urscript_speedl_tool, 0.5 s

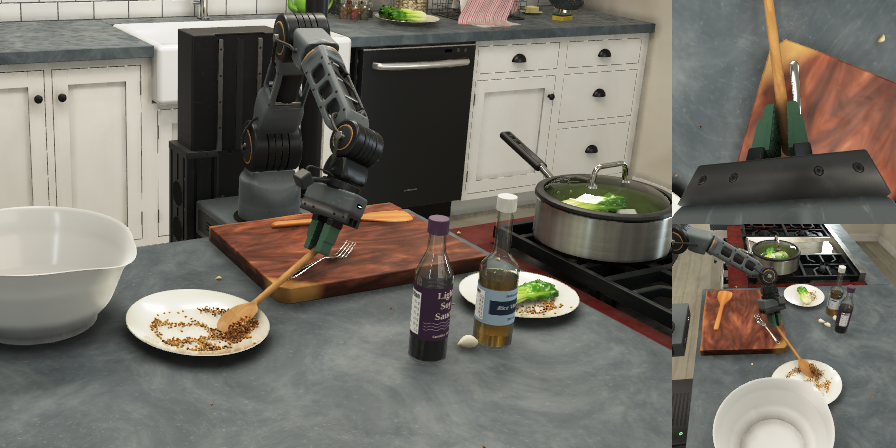R 2 637 1698, -31 88 -35, -84 -7 54, 11. Camera 1638, 2 33 94, 100 -5 0

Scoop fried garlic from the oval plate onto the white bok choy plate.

speedl(in_tool([0.003, -0.001, -0.022, 0.20, 0.02, 0.19]), a=5)
rq_move(255)
